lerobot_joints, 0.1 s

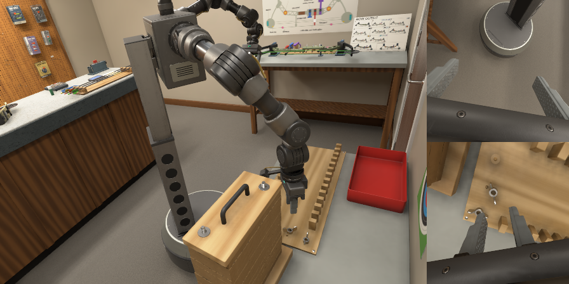R joints 2 90 -57 83 -36 5 102, 216 -700 121, -1 1 -100, 28 96 1, 34. L joints 112 23 -143 88 -39 53 -167, 501 216 345, -44 -30 -85, -57 82 0, 110. Torso joints 864. Base. Camera -152 -1273 785, 20 84 -50, 94 -31 -14
{"right_j1.pos": 1.8, "right_j2.pos": 89.6, "right_j3.pos": -56.9, "right_j4.pos": 83.4, "right_j5.pos": -35.5, "right_j6.pos": 5.4, "right_j7.pos": 102.4, "right_grip.pos": 31, "left_j1.pos": 111.7, "left_j2.pos": 22.8, "left_j3.pos": -142.8, "left_j4.pos": 87.9, "left_j5.pos": -38.9, "left_j6.pos": 53.1, "left_j7.pos": -166.7, "left_grip.pos": 100, "t1.pos": 863.9, "forward.pos": 0.0, "left.pos": 0.0, "turn_left.pos": 0.0}

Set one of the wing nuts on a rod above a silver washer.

{"right_j1.pos": 1.3, "right_j2.pos": 84.3, "right_j3.pos": -57.5, "right_j4.pos": 77.0, "right_j5.pos": -33.8, "right_j6.pos": 5.1, "right_j7.pos": 99.9, "right_grip.pos": 31, "left_j1.pos": 111.7, "left_j2.pos": 22.8, "left_j3.pos": -142.9, "left_j4.pos": 87.8, "left_j5.pos": -38.9, "left_j6.pos": 53.2, "left_j7.pos": -166.8, "left_grip.pos": 100, "t1.pos": 864.0, "forward.pos": -0.2, "left.pos": 0.0, "turn_left.pos": 0.0}
